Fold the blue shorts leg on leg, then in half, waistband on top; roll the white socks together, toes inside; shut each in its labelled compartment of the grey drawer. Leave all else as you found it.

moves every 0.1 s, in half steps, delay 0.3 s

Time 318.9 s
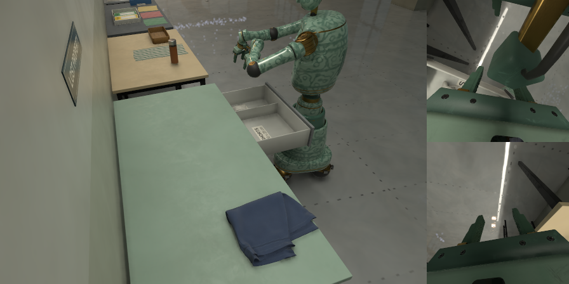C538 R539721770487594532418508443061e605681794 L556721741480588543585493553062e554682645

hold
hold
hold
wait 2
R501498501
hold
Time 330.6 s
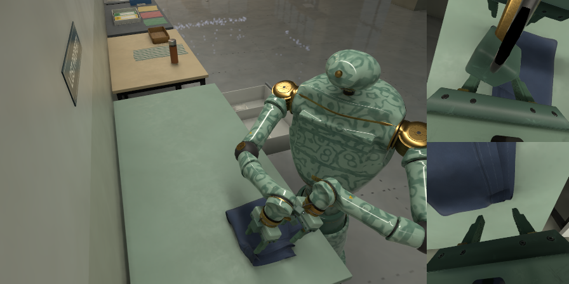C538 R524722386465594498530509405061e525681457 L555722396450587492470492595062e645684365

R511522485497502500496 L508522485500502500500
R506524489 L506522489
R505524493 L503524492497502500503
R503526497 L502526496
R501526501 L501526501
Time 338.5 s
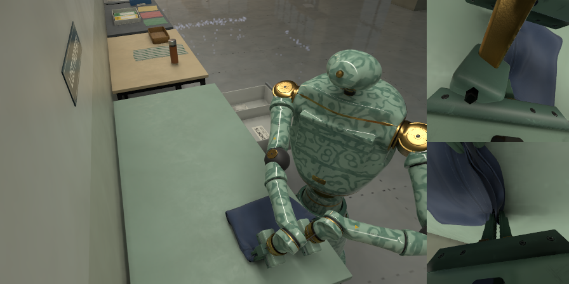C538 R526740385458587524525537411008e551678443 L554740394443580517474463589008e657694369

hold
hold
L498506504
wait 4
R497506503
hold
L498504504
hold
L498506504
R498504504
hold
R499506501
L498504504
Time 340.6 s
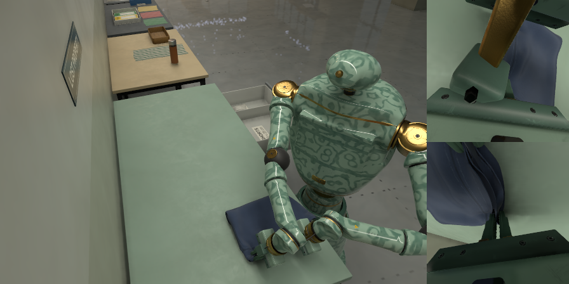C538 R526740385458587524526537411008e551678443 L554739394443580517474463589008e657694369

hold
L498504504
hold
L498506504
hold
hold
hold
hold
L498504504
hold
L498506504
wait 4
L498504504
hold
L498506504
hold
R497504503
hold
R499506501
L498504504
hold
hold
L498506504
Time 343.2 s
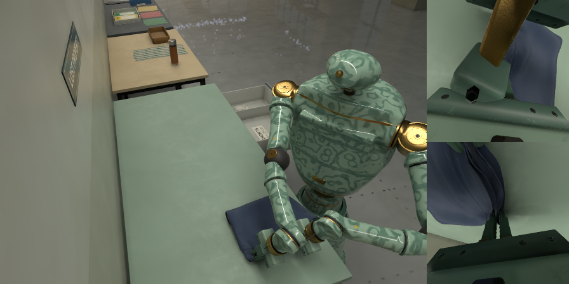C538 R526740385458587524526537411008e551678443 L554739394443580517474463589008e657694369

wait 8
R500504503 L498504504
R500500503499500499500 L498500507499500499500
R498494504496500498500 L498494507497500497500
R497490506493500498500 L498488507494502497500
R497488506493500498495 L498486507493502498500
R498486507494500497500 L497486508494500500500
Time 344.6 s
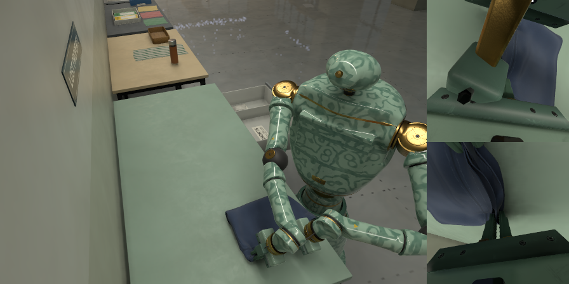C538 R526739385458588523526536410008e550678443 L554739395443581516474464589008e656694369

R500486508494500497500 L498484510496500498500
R500486508493500498500 L498484510494500497500
R497486508494500500500 L498486510493500498500
R497486511496500498500 L497486511493500498500
R498486513494500497500 L497486511494500497500
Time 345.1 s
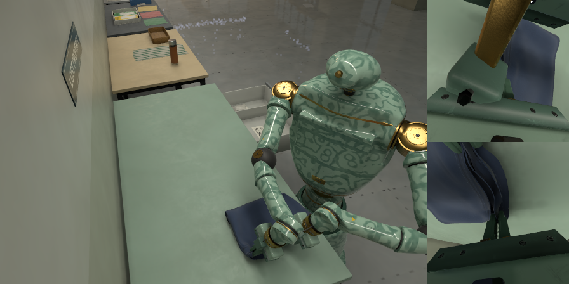C538 R526736387460590518527530409005e540682449 L554736397445582512473469591008e654693368

R496488514493500498500 L498488513496502498500
R496488514494500500500 L498488513494502500500
R498488513496500498500 L497488511493500498500
R497490511496500498500 L497490511
R497494508 L498494507497500500500
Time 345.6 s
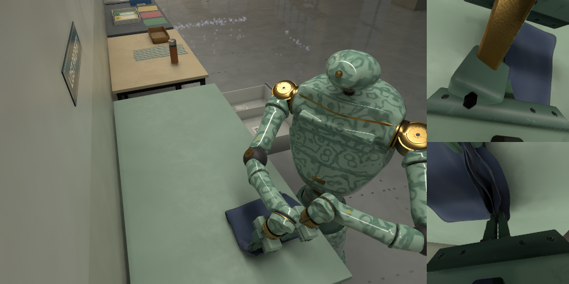C538 R525732390461591512527524407005e533685454 L553732400446584507473475593008e650691368

hold
hold
L501500501
hold
hold
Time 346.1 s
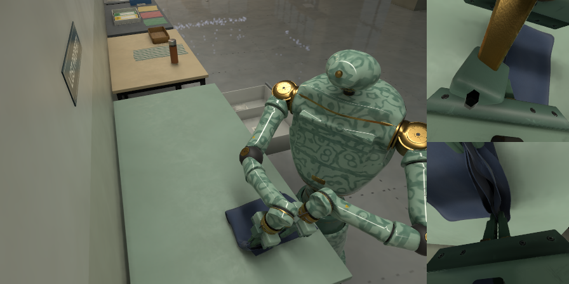C538 R524731392461592509528521406005e530686457 L552730401447585504473478594008e647691368

L501500501
hold
L501500501
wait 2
R498494507499500499500 L500494508499500499500
R496488514496500498500 L498488515496500498500
R495488518496502498500 L495484518
R495488518497502500500e474492516 L495484518496500498500
R496486517497500500500e471486515 L495486518496500498500
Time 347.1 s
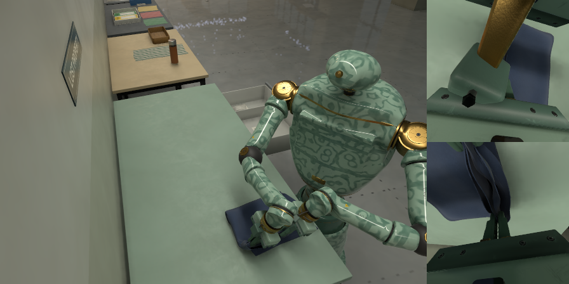C538 R524730392462592509528520406005e529686457 L552730402447585504473479594008e646691368

R496486517497500497500e472486517 L495486518496500498500
R496486520497500497500e472486517 L496484520496500498500
R496486520496500498500e474484518 L496484520496502498500
R495484518e474482518 L496484517494502500500
R498484518496500498500e475484517 L495484518494500500500
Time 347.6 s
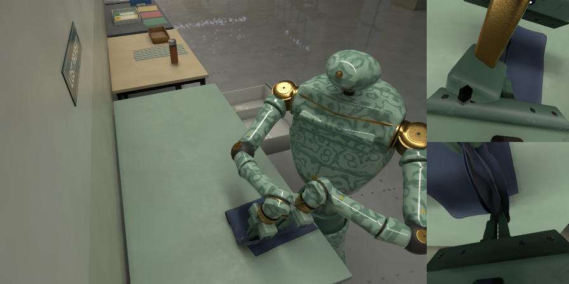C538 R523727397463593506528517405005e522685462 L551726407448586501472483594008e641689368

R496486520496500498500 L496484520496500498500
R495484518496500498500 L496482520496500498500
R495484518496502498500 L495482518496500498500
R495484518496502498500 L495482521496500498500
R496484520496500498500 L495482521494500500500
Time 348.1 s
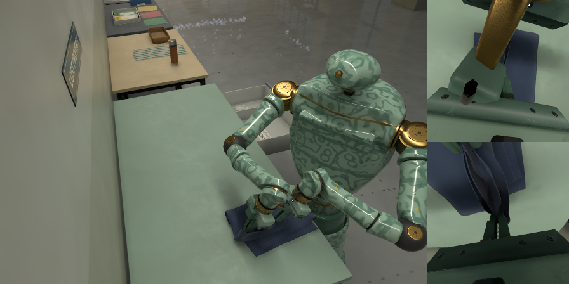C538 R521722402464593501528512405005e514681467 L549721412449586497473487595008e634687369

R495482521496500498500 L496482520494500500500
R493482519496500498500 L495482518494500497500
R495482518 L493482519496500498500
R495482521497500500500 L495482521496500498500
R496482520 L496480520
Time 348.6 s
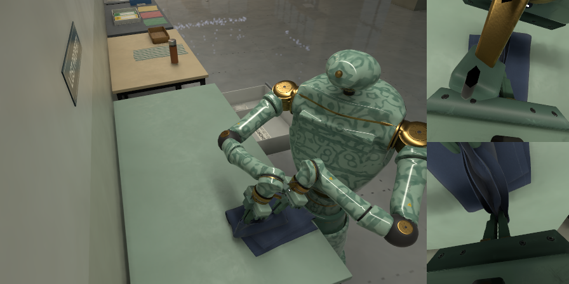C538 R520718407465594498528508404005e509678473 L548717418450586493472492596008e627684371

R496480520499500499500 L495480521497500500500
R495480521499500499500 L495480521
R495480521497500500500e481470520 L495478521497500500500
R495480521 L495478521
R495480521499500499500 L495478521497500500500
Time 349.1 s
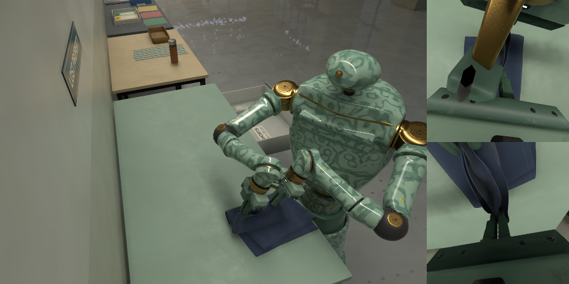C538 R518713413466594496528506404005e505675478 L546712423451587491472495596008e620679373

R495478521 L496480520
R495478521499502499500 L495478521497500500500
R496478520497500500500 L495478521
R495480521497500500500 L495478521497500497500
R495478521 L495478521
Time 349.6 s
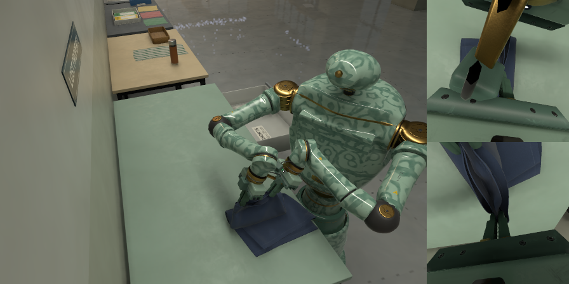C538 R516707418466594494528504404005e500668483 L544706429451587489472496596008e613673376

R493478522499500499500 L496480522497500500500
R495480524497500497500 L496480522
R496480522 L493480522497502500500
R495480521497500500500 L493478522
R493480522 L495478524497500500500
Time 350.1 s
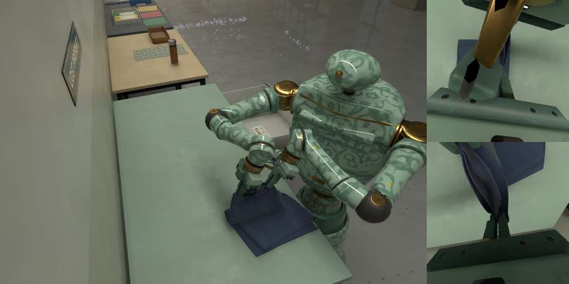C538 R515702424467594492528501404005e497664489 L543700435452587487472498596008e607667380

R493480525 L495478524
R493478525 L493478525
R496478525 L493478525e482486519
R493478525 L493478525
R493480525 L494480527
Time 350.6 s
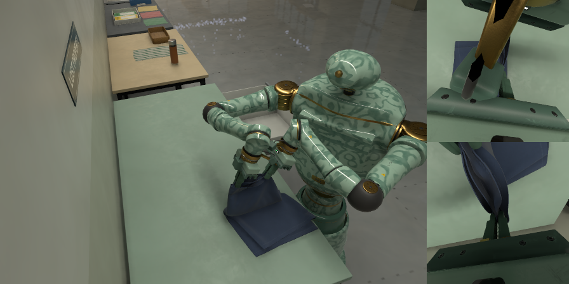C538 R513697430468594490528500404005e494660496 L541695440452587486472500596008e601660384

R493482525 L496482525
R494488527 L496486525
R494494527 L493492525
R493498528 L492498526
R491506529 L493506531
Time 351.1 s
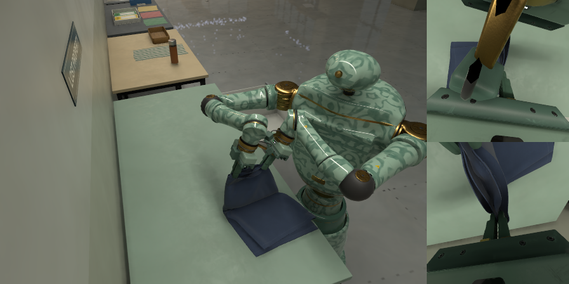C538 R511691437468594490528500404005e493655503 L539690447452587486472500596008e596655390

R493512531 L493512531
R493516528 L493516528
R495518521e502522523 L496518522e491520519
R498518510 L498518510501500501500e497522508
R501516499501500501500 L501516501503500500500
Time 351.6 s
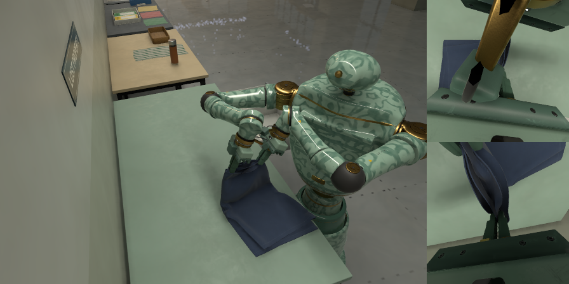C538 R509692445468594490528500404005e492656511 L537691455452587486472500596008e592654397

R505514490504500502500 L505514490503500500500
R507514483 L507514483503500500500
R507514478503500500500 L508514476503500500500
R508514476504500502500 L510514475
R510514472 L510514472503500500500
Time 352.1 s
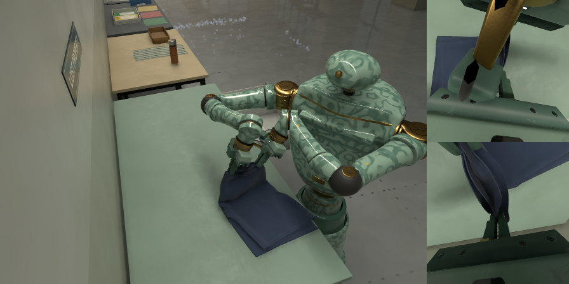C538 R508697447467594492528502404005e492660513 L536696457452587487472498596008e592659398

R510514472501500501500 L510514472504500502500
R510514472501500501500 L508516474
R508514474503500500500 L510516475501500501500
R507516478503500500500 L508514476503500500500
R508514479501500501500 L508514479503500500500
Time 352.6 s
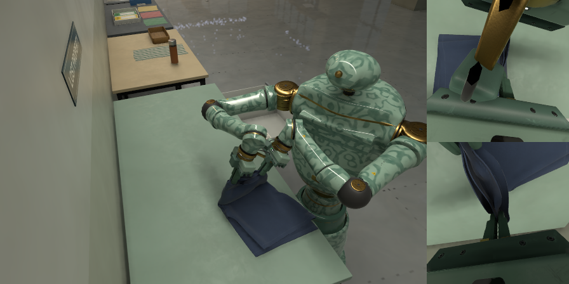C538 R510702439466594495528505404005e493662504 L538701449451587491472494596008e597664390

R508514482503500503500 L508516482503500500500e522528483
R507514483504500502500 L505516482503500503500
R507514481503500500500 L505514482503500503500
R505516482503500500500 L507514483503500500500
R507516483 L507516483503500500500
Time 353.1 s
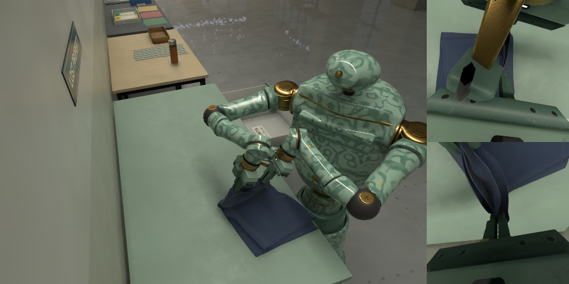C538 R512706433465594498527508404005e495664496 L540705444451587493472492596008e603670385

R507514483503500503500 L507516483504500502500
R507514483504500502500 L507514483504500502500
R507514483 L505514482
R505516485501500501500 L505516485503500500500
R505514485503500503500e512518481 L506516486504500502500
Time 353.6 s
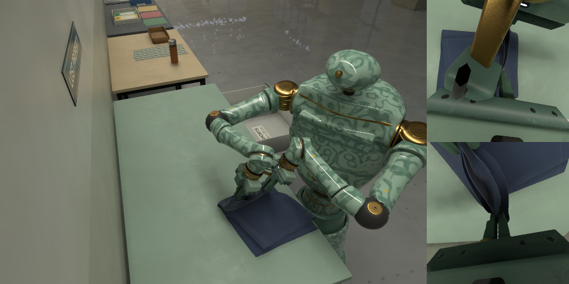C538 R514711428464593502527513405005e497666489 L542710438449586496472488595008e609676381

R505514485504500502500e512518481 L507514483
R505514485e511512482 L507514483504500502500
R506516486503500500500 L505514488
R505514488 L505514488503500500500
R502508493501500501500
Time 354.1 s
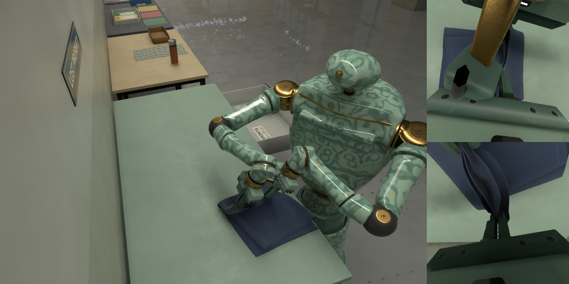C538 R515715423463593505527516405005e500670484 L543714433448586499472485595008e615681378

hold
L501500501
R501498501
hold
hold
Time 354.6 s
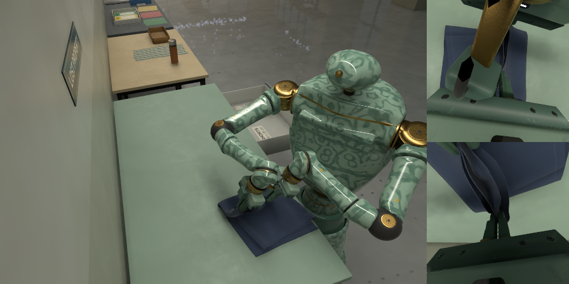C538 R516718421463593506527517405005e502672481 L544717431448586500472483595008e619683376

R503484500500498500500 L503486500
R504472499 L504474499
R506470497500498500500 L504470499499498501500
R504470496499498499500 L504472499
R504472496497498500500e496468496 L504472496499498499500
R506474497499496501500e496466496 L504474496499498499500
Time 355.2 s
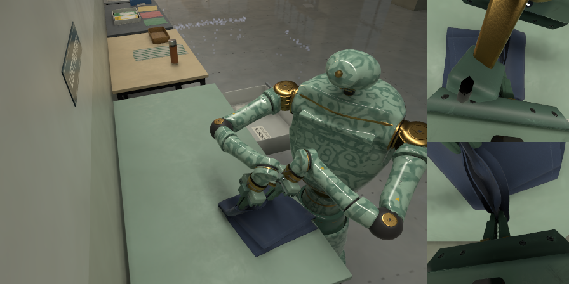C538 R516714420463593506528517405005e502669480 L544713431448586500472483594008e618681375

R506476495 L506478497497498500500
R506478492499498499500 L506480495
R506482492499498499500 L505482493500498500500
R505484493 L507486493499498499500
R506488492499496501500 L507490493497498500500
